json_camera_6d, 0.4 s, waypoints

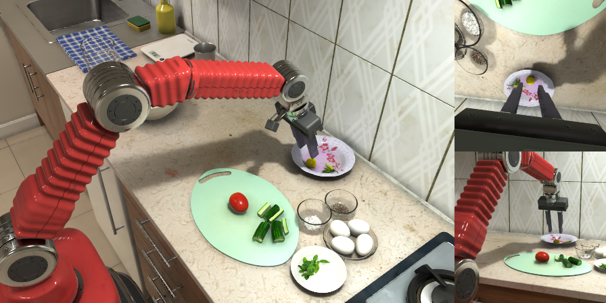R 225 -9 1255, 31 57 76, -55 -55 63, 41. Camera 902, -1 -76 -65
{"arm": {"position": [0.225, -0.009, 1.255], "rotation": [-0.775, 0.615, -0.144, -0.552, -0.548, 0.629], "gripper": 0.041}}

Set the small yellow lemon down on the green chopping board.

{"arm": {"position": [0.247, 0.027, 1.304], "rotation": [-0.772, 0.619, -0.140, -0.552, -0.544, 0.632], "gripper": 0.041}}
